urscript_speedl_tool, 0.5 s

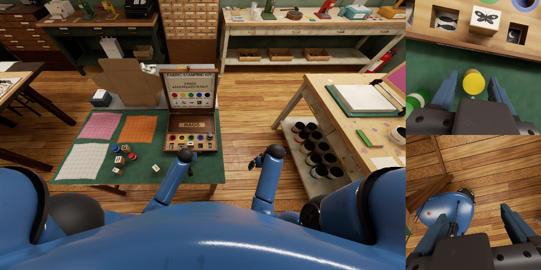R 331 785 261, 0 100 0, 100 0 0, 94. L -82 807 329, 0 94 33, 100 0 1, 56. Base. Head 0 58. Camera 1657, 0 85 53, 100 0 0

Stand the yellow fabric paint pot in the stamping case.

speedl(in_tool([0.000, 0.000, 0.000, 0.00, 0.00, 0.00]), a=5) # right
rq_move(0) # right
speedl(in_tool([-0.003, 0.000, -0.003, 0.00, -0.56, 0.00]), a=5) # left
rq_move(104) # left
set_base([0.000, 0.000, 0.000])
set_head([0.00, 0.00])
